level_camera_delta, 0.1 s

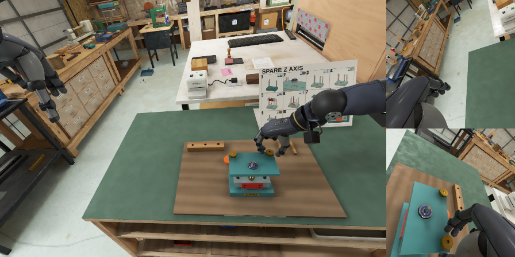R 193 472 402, 1 100 0, -85 1 52, 32, tips 15 23 124, 24 70 125, 6 71 125, -10 41 62, -22 39 57. L -287 149 300, 0 100 0, 44 0 -90, 96, tips 15 12 123, 21 -106 124, 4 -106 125, -13 -107 122, -28 -104 102. Base. Camera 646, -9 64 76, 99 13 0

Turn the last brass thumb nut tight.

R500499501500469501501t500500500i500499500m500500500r500500502l501500501 L500500500 B500500500
